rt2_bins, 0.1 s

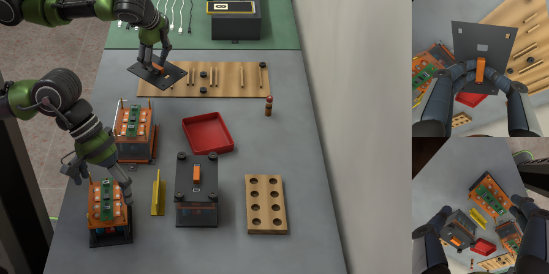R 338 -221 173, 0 0 -100, -94 34 0, 106, tips 0 -62 145, 12 61 146, -12 61 147. L 325 255 143, 0 1 -100, 50 86 1, 10, tips 0 13 145, 12 -13 146, -12 -13 146. Base. Camera 685 -898 1004, -14 71 -69, 98 19 0

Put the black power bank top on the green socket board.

0 128 128 128 128 128 128 40 128 128 128 128 128 128 128 128 128 128 117 130 128 128 107 255 128 128 128 128 128 128 128 128 128 128 128 128
